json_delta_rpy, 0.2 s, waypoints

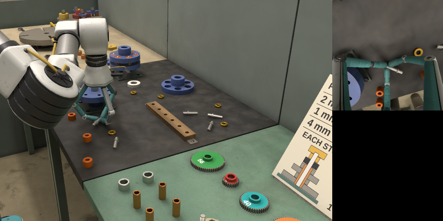R 407 -155 -17, 0 0 -100, -80 -60 0, 6, tips 0 -8 165, 9 4 166, -9 4 166. Base. Camera 101 -1110 524, 44 79 -44, 88 -48 1

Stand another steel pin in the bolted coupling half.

{"arm": {"position": {"x": -1.0, "y": 11.6, "z": 47.9}, "rotation": {"roll": 5.5, "pitch": 2.1, "yaw": -26.1}, "grip": 0.00, "thumb": {"thumb_x": 0.0, "thumb_y": 2.4, "thumb_z": -1.1}, "index": {"index_x": -6.1, "index_y": -2.2, "index_z": -2.9}, "middle": {"middle_x": 6.7, "middle_y": -2.5, "middle_z": -3.2}}, "base": {"forward": 0.1, "left": 0.4, "turn_left": 0.0}}
